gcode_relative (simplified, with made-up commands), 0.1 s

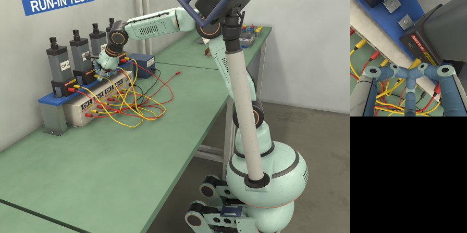R 619 80 163, 56 -9 -82, 26 -93 28, 0, tips 0 -8 133, 7 3 129, -5 8 134. Base. Camera -189 1077 631, 36 -80 -48, -92 -40 -3

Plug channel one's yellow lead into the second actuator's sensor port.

G91 G1 X5.2 Y0.8 Z0.4 A0.1 B-0.7 C0.0 S0.0
M100 (thumb) 0.0 1.2 -1.3
M100 (index) -1.7 -1.0 -1.2
M100 (middle) 1.0 -0.8 -0.8
